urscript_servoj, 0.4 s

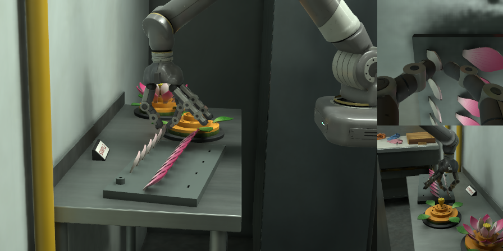R joints -25 34 -35 99 5 67 154, 602 -17 85, -5 1 -100, -98 21 5, 10, tips 0 -18 176, 30 125 157, 0 15 178, -30 123 159. Torso joints 728. Base. Camera 497 1747 527, 2 -97 -25, -100 -3 2
servoj([-0.4302, 0.6016, -0.6143, 1.7334, 0.0900, 1.1641, 2.6875])
rq_move(239)
set_thumb([0.000, -0.018, 0.176])
set_index([0.030, 0.125, 0.157])
set_middle([0.000, 0.015, 0.178])
set_ring([-0.030, 0.123, 0.159])
set_torso([0.728])
set_base([0.000, 0.000, 0.0000])

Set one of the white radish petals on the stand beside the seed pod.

servoj([-0.4265, 0.6083, -0.6113, 1.7377, 0.1010, 1.1502, 2.6858])
rq_move(255)
set_thumb([0.000, -0.012, 0.176])
set_middle([0.000, 0.007, 0.178])
set_ring([-0.030, 0.125, 0.157])
set_base([0.000, 0.000, -0.0005])
